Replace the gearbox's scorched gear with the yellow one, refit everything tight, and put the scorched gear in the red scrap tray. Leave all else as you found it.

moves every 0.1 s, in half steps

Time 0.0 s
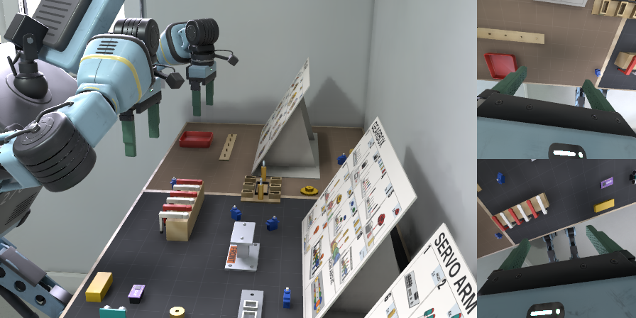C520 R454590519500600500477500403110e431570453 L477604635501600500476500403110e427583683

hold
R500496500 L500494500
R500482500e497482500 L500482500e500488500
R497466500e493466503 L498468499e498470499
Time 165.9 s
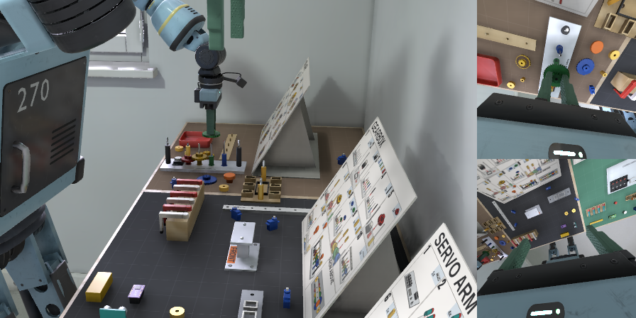C520 R498529462500600500477500403110e460508404 L483618629500600500490500401017e424514639

L500510500
L499520502500502500500
L499528502
L499528502500502500500
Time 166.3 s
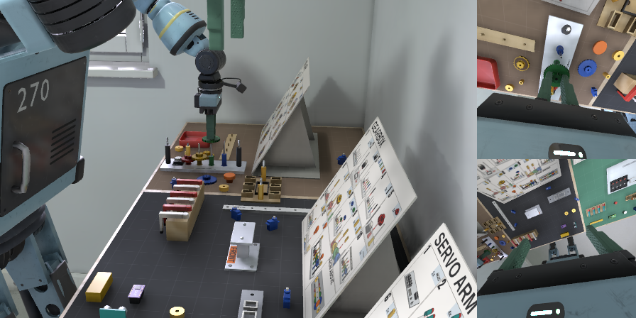C520 R498529462500600500477500403110e460508404 L483623629500600500489500401017e426516639

L500524500
L500516500
hold
hold
hold
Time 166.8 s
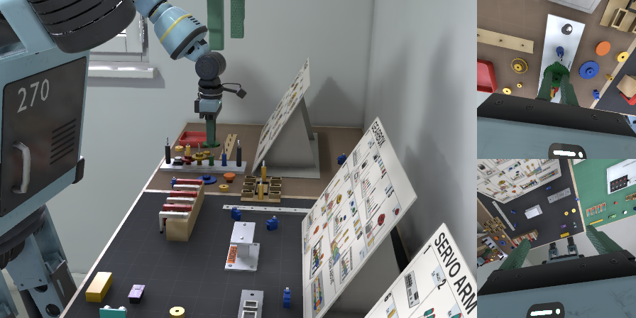C520 R498529462500600500477500403110e460508404 L483626629500600500488500401017e427518639

L500510500
L500522500
L500532500
L500534500
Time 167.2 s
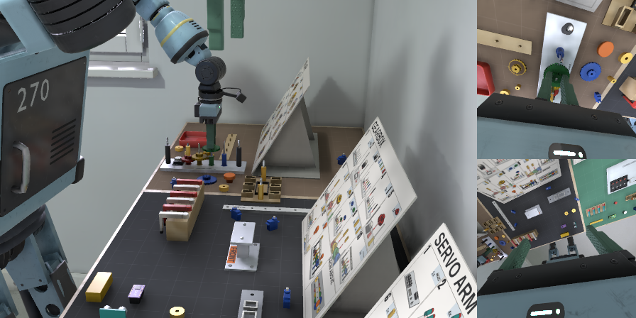C520 R498529462500600500477500403110e460508404 L482630629500600500488500401017e429520639

L500528500
L500518500
L500508500
hold
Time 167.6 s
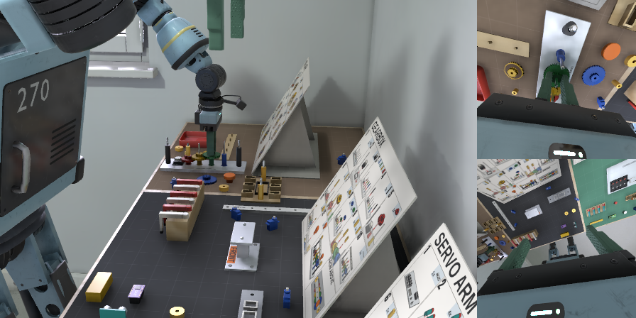C520 R498529462500600500477500403110e460508404 L483634629500600500488500401017e431523639

hold
L500502500500500500515
L500502500500500500514
hold
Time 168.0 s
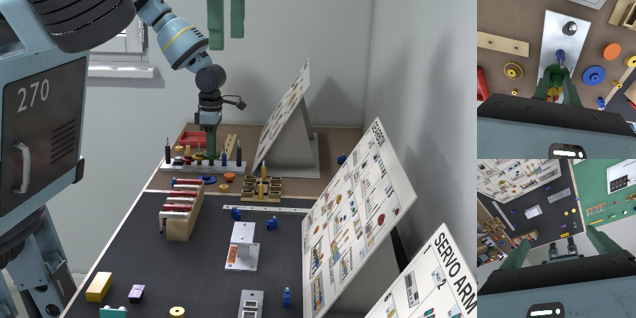C520 R498529462500600500477500403110e460508404 L483635629500600500488500401032e431523639

hold
L500496500
L500486500
L500472500
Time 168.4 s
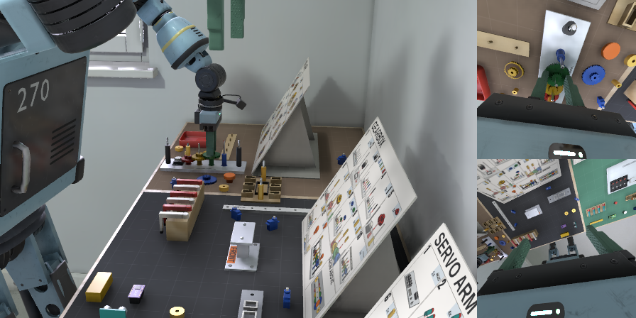C520 R498529462500600500477500403110e460508404 L483633629500600500488500401031e431522639

L500450500
L500436497500500500503e467468501
L497448480
L495472459
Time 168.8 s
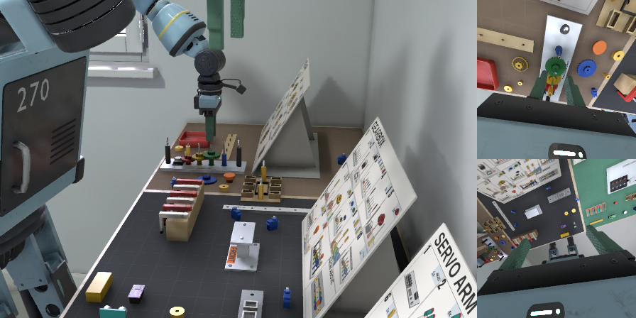C520 R498529462500600500477500403110e460508404 L482622628500600500488500401034e425516639

L495490432
L494500412
L492514415500498500500
L494530434
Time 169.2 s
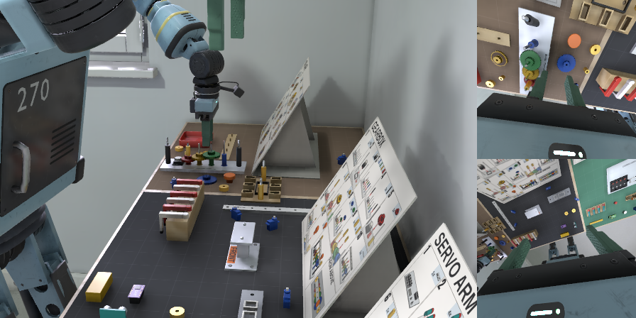C520 R498529462500600500477500403110e460508404 L481622611500600500489500401034e428518639

L496556460
L499572484
L501560496
L500538500
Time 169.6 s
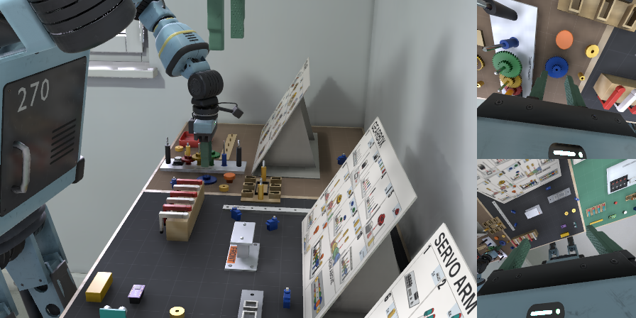C520 R498529462500600500477500403110e460508404 L480634605500600500489500401034e434527639

L500518500
hold
hold
hold
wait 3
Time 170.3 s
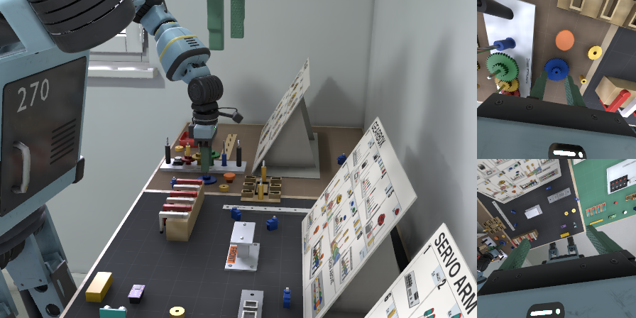C520 R498529462500600500477500403110e460508404 L480637605500600500489500401034e435528638

L500508500
L500516500
L500524500
L500528503
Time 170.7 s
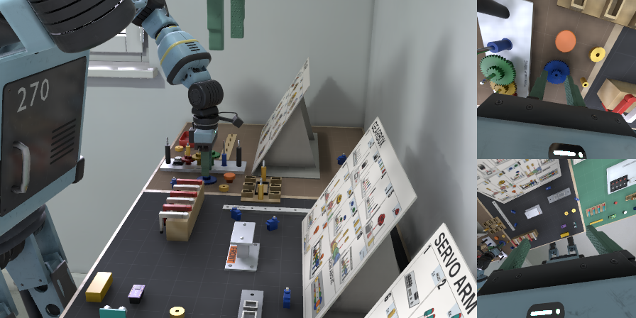C520 R498529462500600500477500403110e460508404 L480641605500600500489500401034e436530638

L499526502
L500518500
L500508500
hold
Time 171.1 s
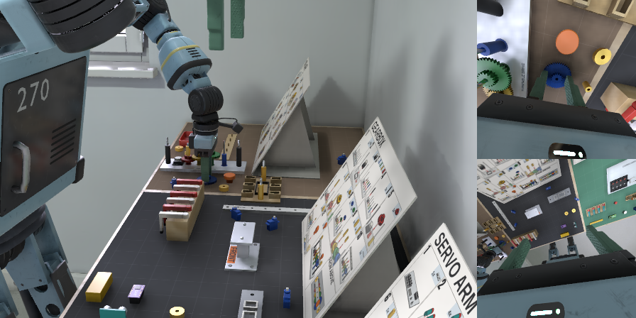C520 R498529462500600500477500403110e460508404 L480644606500600500489500401034e438533638

hold
L501500498500500500474
hold
hold
hold
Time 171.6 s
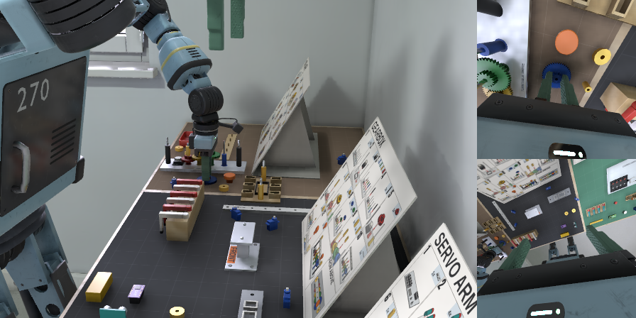C520 R498529462500600500477500403110e460508404 L480644605500600500489500401017e438533638

L500498500
L500488500
L500472500
L500448500
